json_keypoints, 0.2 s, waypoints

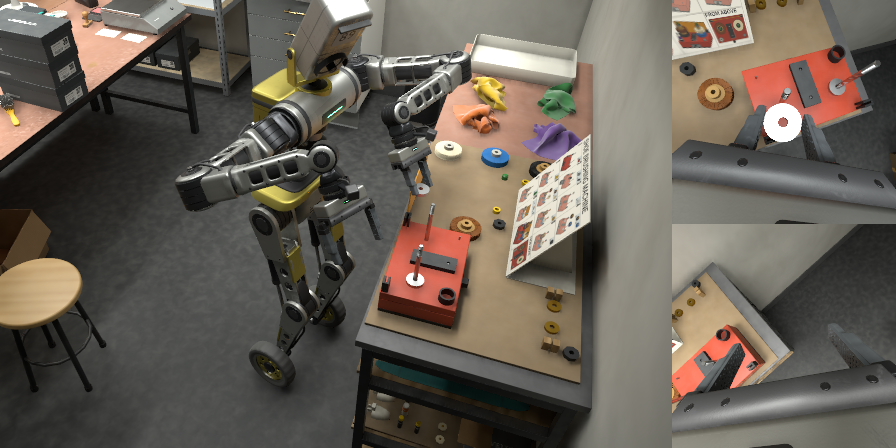R 441 -399 353, 55 -15 -82, -26 -97 0, 110. L 407 -10 250, 56 -14 -82, -24 -97 0, 47. Base. Camera 876 -1186 1232, -39 63 -67, 83 56 3
{"right": {"points": [374.8, -381.7, 451.3, 457.8, -336.5, 352.8, 424.6, -462.2, 352.9]}, "left": {"points": [340.5, 6.7, 348.7, 399.5, -41.9, 250.3, 415.3, 22.7, 250.4]}, "base": [0.0, 0.0, 0.000]}

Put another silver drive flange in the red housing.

{"right": {"points": [374.9, -381.4, 451.4, 457.9, -336.1, 353.0, 424.7, -461.8, 353.0]}, "left": {"points": [340.8, 6.4, 349.2, 400.8, -37.9, 251.0, 414.4, 17.2, 250.9]}}
